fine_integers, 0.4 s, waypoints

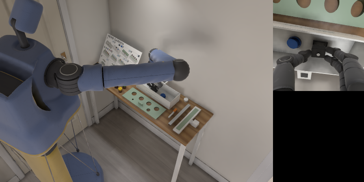R 758 -417 67, 18 -3 -98, 17 98 0, 40, tips 0 -33 176, 15 31 178, -15 30 178. Base. Camera -536 -935 1441, 61 32 -72, 47 -88 0
75775,-41689,6736,2563,29455,-232,4034,0,-3269,17632,1517,3067,17825,-1517,2964,17795,0,0,0

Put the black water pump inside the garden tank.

75727,-41258,4746,2796,29526,-55,2535,0,-2255,17363,1517,2167,17625,-1517,2211,17625,-17,25,0
